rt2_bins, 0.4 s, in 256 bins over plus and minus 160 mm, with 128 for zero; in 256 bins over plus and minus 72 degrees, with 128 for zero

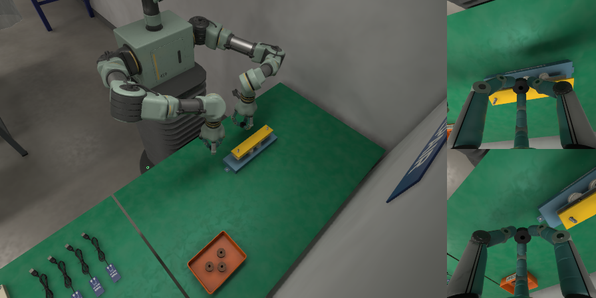R 466 -75 949, 0 -1 -100, 92 39 -1, 23, tips 0 -18 146, 18 10 146, -17 10 146. L 461 118 950, 0 -1 -100, -29 96 -1, 23, tips 0 19 146, 18 -10 145, -17 -10 146. Base. Camera 917 -490 1787, -40 43 -81, 69 73 4

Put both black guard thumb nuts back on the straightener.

0 161 181 123 128 129 132 240 128 128 128 128 128 128 128 128 128 163 184 123 128 129 162 240 128 128 128 128 128 128 128 128 128 128 128 128
